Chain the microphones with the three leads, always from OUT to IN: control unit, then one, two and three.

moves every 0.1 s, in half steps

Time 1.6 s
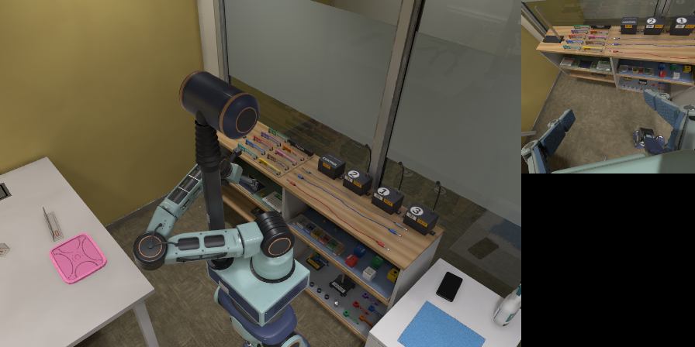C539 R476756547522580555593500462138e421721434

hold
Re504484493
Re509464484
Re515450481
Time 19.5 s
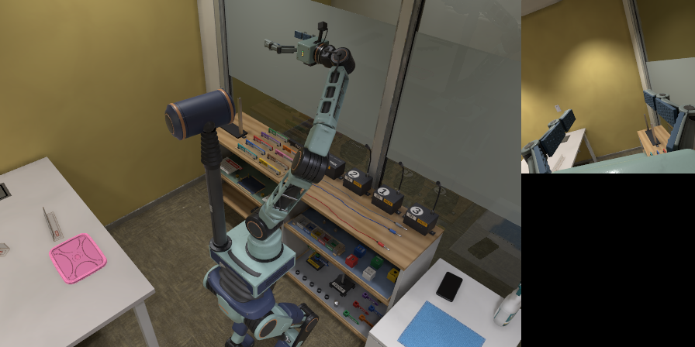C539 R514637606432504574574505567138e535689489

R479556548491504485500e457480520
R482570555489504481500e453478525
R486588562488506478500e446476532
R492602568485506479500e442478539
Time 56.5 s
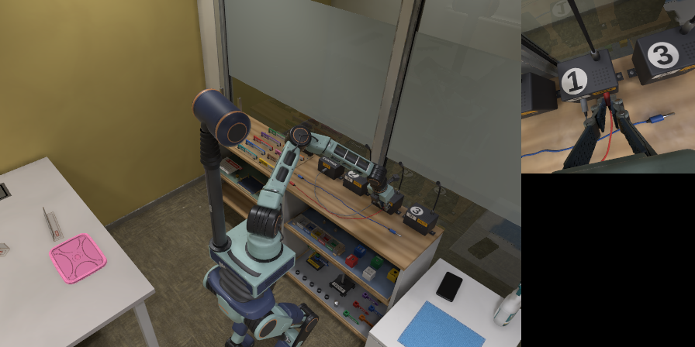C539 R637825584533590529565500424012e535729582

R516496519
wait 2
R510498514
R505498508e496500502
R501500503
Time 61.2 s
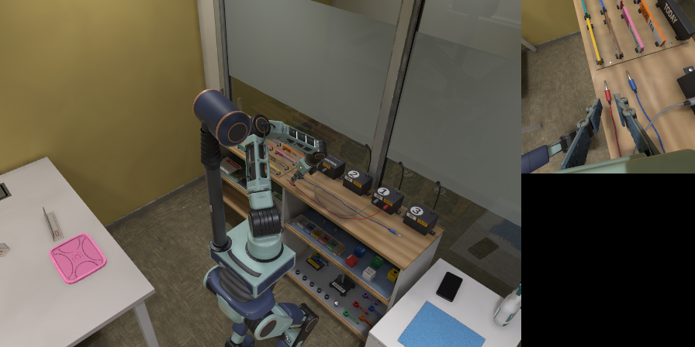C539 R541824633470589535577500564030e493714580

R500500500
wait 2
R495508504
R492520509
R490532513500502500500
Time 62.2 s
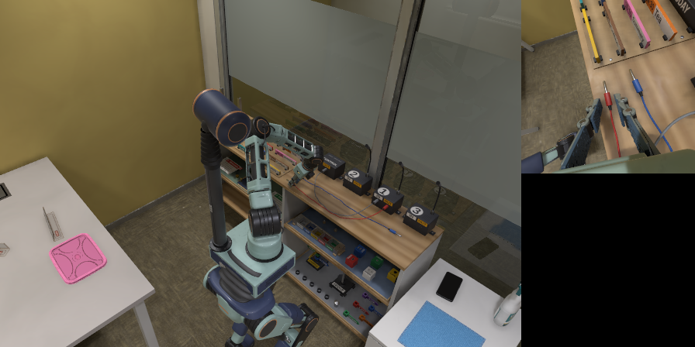C539 R538833635471589536577500563030e493719583

hold
hold
hold
R500500500498500499470
hold
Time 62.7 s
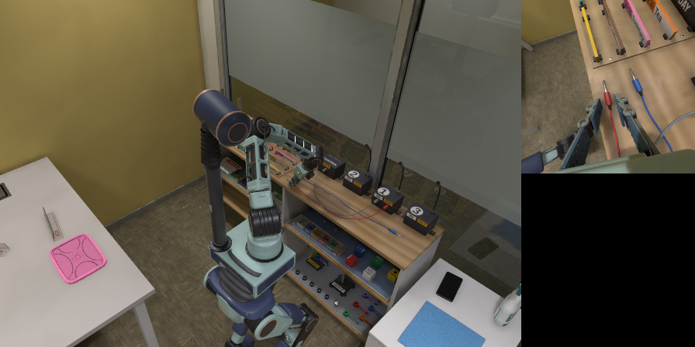C539 R538834635471589535577500563030e493719583

R500500500500500500500
hold
hold
hold
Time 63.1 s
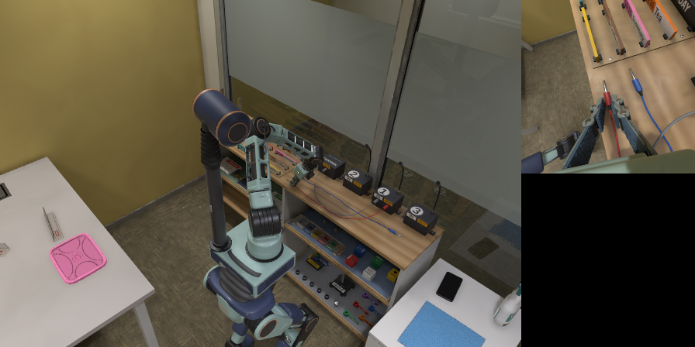C539 R538834635471589535577500563013e493719583

hold
hold
hold
hold
R500494500
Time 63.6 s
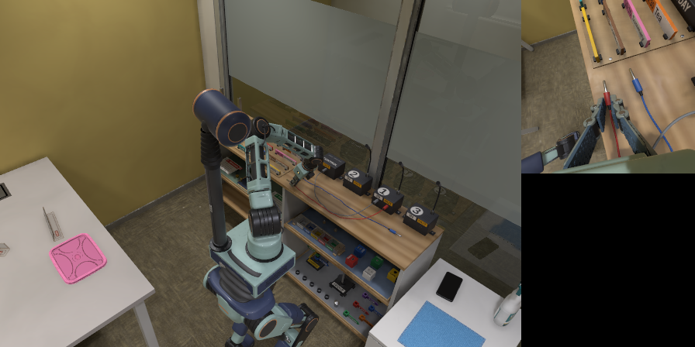C539 R538834635471589535577500563013e493719583

R500482500
R508464495500508500500e490482486
R520448491500518500500
R530446486500526500500
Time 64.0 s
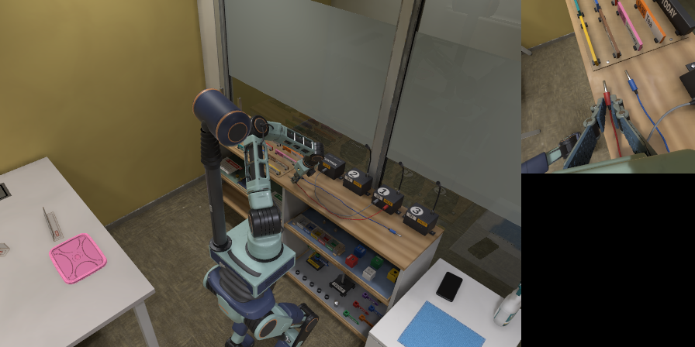C539 R540826635474589537581500558013e491715580

R539454482499532502500
R542466481499536502500
R542478481500538500500
R541486483500538500500e489492491
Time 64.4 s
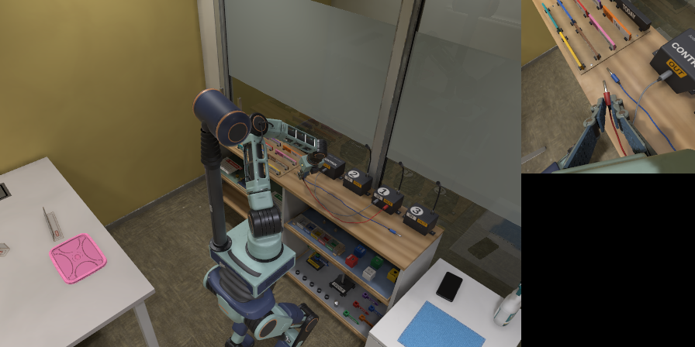C539 R549818631484589543594500535013e490709575

R541492483500538500500e489498495
R542496481500538500500e489500498
R541498483500536500500
R539500482500536500500
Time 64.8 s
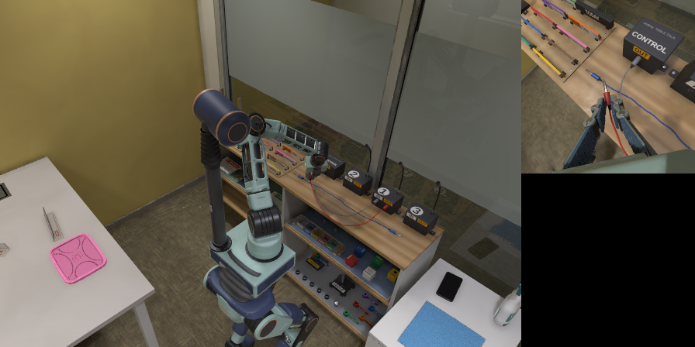C539 R558817627496589546600500508013e489709575

R541500483500538500500
R540500480500538500500
R539502482500538500500
R541502483500536500500e488514509
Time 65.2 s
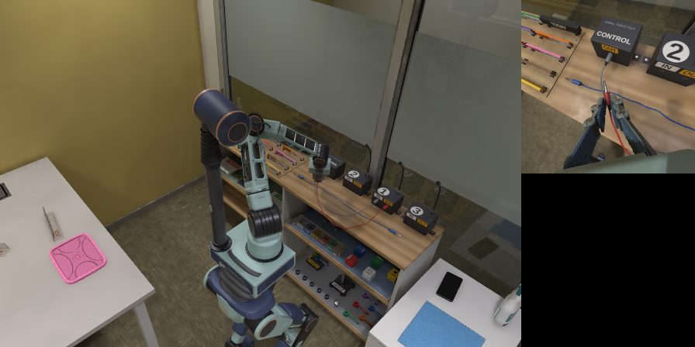C539 R567817623509589545598500479013e487709575

R542502481498536499500
R540504480498538499500
R539504482500538500500
R539512482500538500500
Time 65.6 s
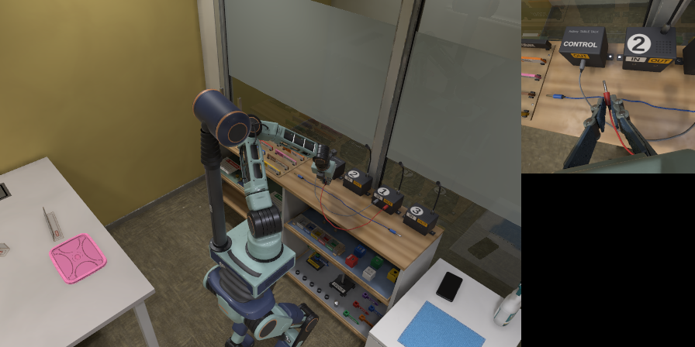C539 R576818619522589540588500453013e485713577

R542518481500538500500
R541524483500534500500
R542530486500532500500e507536530
R538528495500526500500e510538530
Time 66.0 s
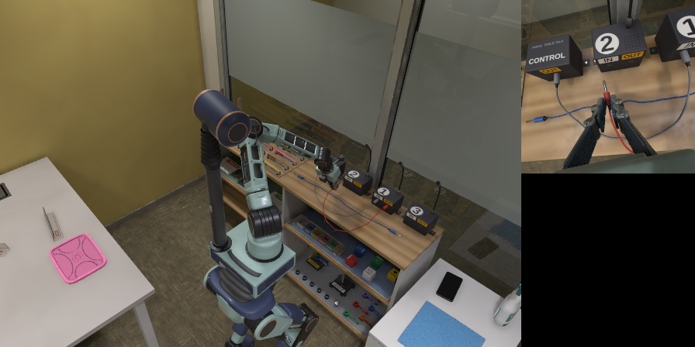C539 R585823615532589533572500431013e486719582

R529520506500514500500
R518510509
R508504505
hold
